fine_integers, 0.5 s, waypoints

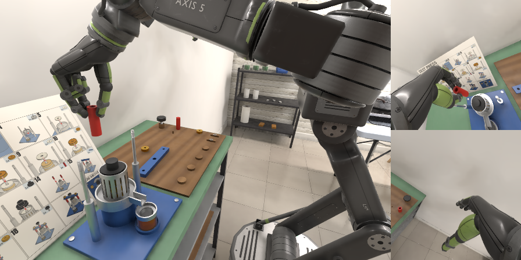R 547 -220 415, 0 0 -100, 100 0 0, 96, tips 15 -12 123, 21 106 124, 4 106 125, -13 107 122, -28 104 102. L 515 532 281, 1 0 -100, -97 -26 -1, 12, tips 15 -32 124, 24 -60 126, 6 -59 125, -10 -42 56, -22 -42 51. Base. Camera 193 816 416, 32 -85 -41, -93 -37 4
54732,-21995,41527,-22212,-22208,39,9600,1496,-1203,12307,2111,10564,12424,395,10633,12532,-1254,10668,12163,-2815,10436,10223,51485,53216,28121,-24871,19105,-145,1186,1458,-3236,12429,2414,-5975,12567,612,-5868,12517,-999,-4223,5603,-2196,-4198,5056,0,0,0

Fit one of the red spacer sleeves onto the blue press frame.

54733,-22033,41536,-22212,-22208,16,9600,1492,-1200,12307,2112,10562,12425,393,10631,12533,-1256,10666,12164,-2816,10434,10224,49044,59841,29244,-25723,17960,-163,5,1506,-4217,12206,2228,-5319,12358,578,-5425,12319,-1047,-4172,5673,-2131,-4115,5129,20,-23,-5
